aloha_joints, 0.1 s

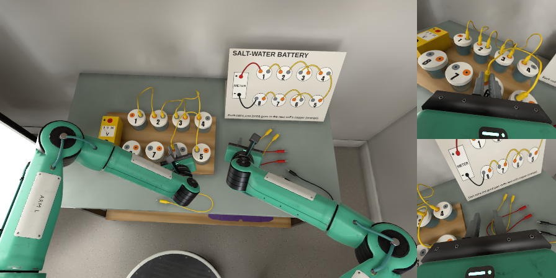R joints 84 37 -104 108 -151 69 91, 682 -143 171, 75 -2 -66, -3 -100 0, 29. L joints 86 13 -123 103 -150 101 135, 620 106 114, 76 46 -47, 52 -85 0, 10. Torso joints 646. Base. Camera 309 -93 1062, 37 8 -93, 23 -97 1
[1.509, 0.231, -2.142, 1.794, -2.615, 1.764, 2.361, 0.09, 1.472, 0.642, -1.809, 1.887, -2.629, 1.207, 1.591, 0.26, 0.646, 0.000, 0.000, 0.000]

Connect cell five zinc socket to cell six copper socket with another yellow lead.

[1.504, 0.230, -2.143, 1.789, -2.615, 1.760, 2.360, 0.00, 1.472, 0.641, -1.809, 1.886, -2.628, 1.206, 1.590, 0.26, 0.646, 0.000, 0.000, 0.000]
